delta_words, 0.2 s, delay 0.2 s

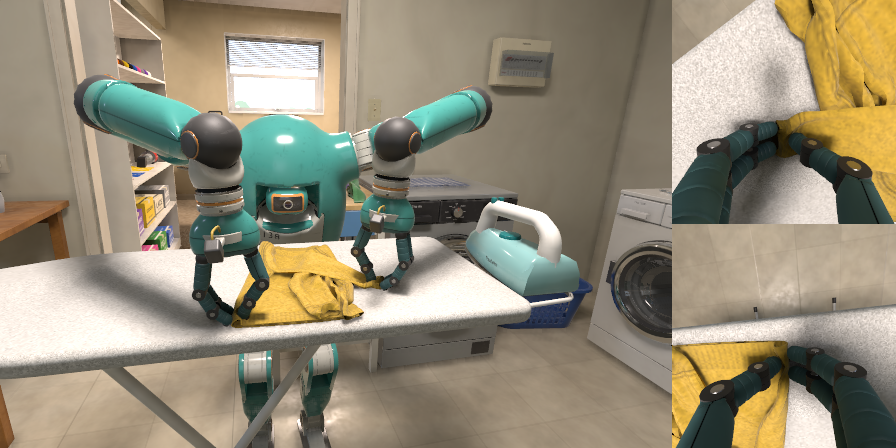R -138 269 482, 7 100 2, -99 7 -16, 6, tips 0 -11 146, 12 11 147, -12 11 147. L 81 268 607, -7 100 2, -92 -7 39, 11, tips 0 13 146, 12 -15 147, -12 -15 147. Camera 1165, 1 28 96, 100 -2 0

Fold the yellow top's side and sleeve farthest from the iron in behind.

R right 3 down 3 tipaway 0 close 6t500506500i500492500m500492500 L left 4 down 2 away 1 tipaway 0 close 11t500492500i500508500m500507500
